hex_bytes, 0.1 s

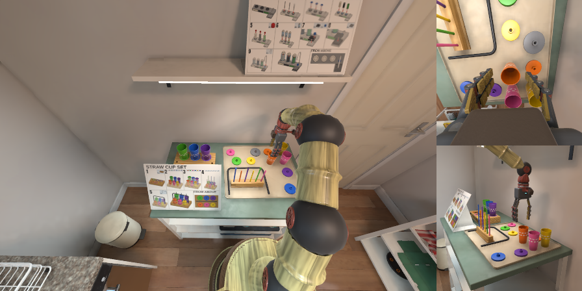R 370 756 638, 0 100 -1, 4 1 100, 80. Base. Camera 916, 0 75 67, 100 0 0

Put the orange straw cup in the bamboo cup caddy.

7A280481A800800800652800800800
